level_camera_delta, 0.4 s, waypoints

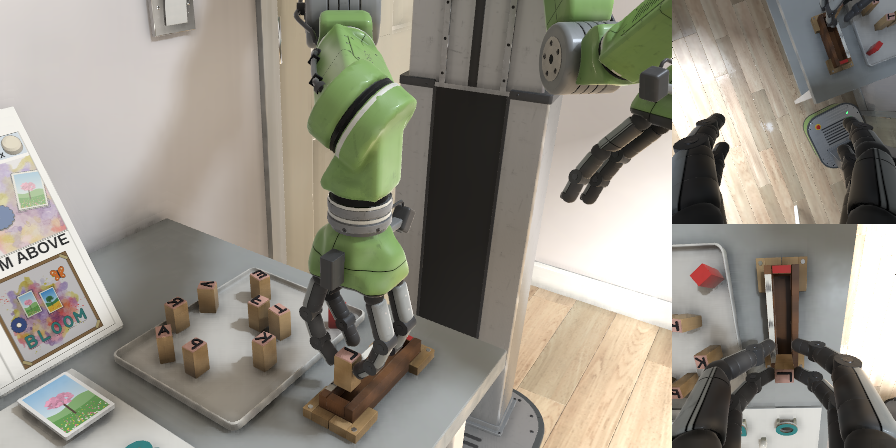R 23 413 524, 0 100 1, 81 1 -59, 17, tips 18 -17 147, 18 16 147, -18 17 147, -18 -17 147. L 307 276 561, -25 96 -16, -53 0 85, 126, tips 18 74 147, 18 -74 147, -18 -74 147, -18 74 147. Camera 485, 0 45 89, 100 0 0

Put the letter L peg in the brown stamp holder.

R499512499500500499499t500500500i500500500m500494498r500506498
